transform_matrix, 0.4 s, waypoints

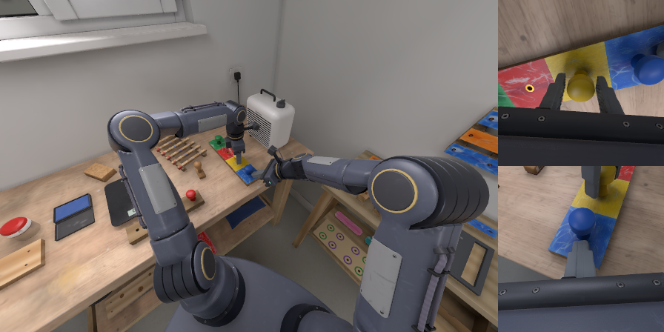R 460 182 33, 6 77 -64, 100 -8 1, 0. L 509 289 47, 0 0 -100, -77 -64 0, 42. Base. Camera 45 32 575, 62 26 -74, 39 -92 0
right matrix: 0.046 0.997 0.065 0.460 0.634 -0.079 0.769 0.182 0.772 0.006 -0.636 0.033; gripper: 0.000
left matrix: 0.642 -0.767 0.000 0.509 -0.767 -0.642 -0.001 0.289 0.000 0.001 -1.000 0.047; gripper: 0.042
base: 0.000 0.000 0.000

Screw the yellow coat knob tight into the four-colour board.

right matrix: 0.049 0.997 0.062 0.459 0.642 -0.079 0.762 0.181 0.765 0.003 -0.644 0.029
left matrix: 0.782 -0.623 -0.001 0.508 -0.623 -0.782 -0.003 0.289 0.001 0.003 -1.000 0.047; gripper: 0.002
